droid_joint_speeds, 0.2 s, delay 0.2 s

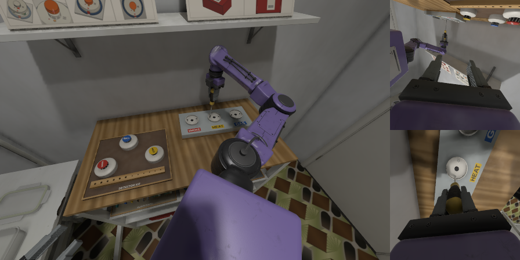R joints 98 111 97 90 -45 -132 -35, 285 -672 214, 0 0 -100, -88 47 0, 30. L joints 80 73 76 122 14 -47 -103, 396 81 194, 0 -100 -6, 100 0 -1, 60. Torso joints 804. Base. Head -62 49. Camera 86 -69 647, 30 -58 -76, -89 -46 0

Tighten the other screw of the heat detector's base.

[0.39, -0.02, -0.27, 0.00, 0.00, -0.20, -1.92, 0.78, 0.00, 0.00, 0.00, 0.00, 0.00, 0.00, 0.00, 0.36, 0.000, 0.000, 0.000, 0.00, 0.00, 0.00]
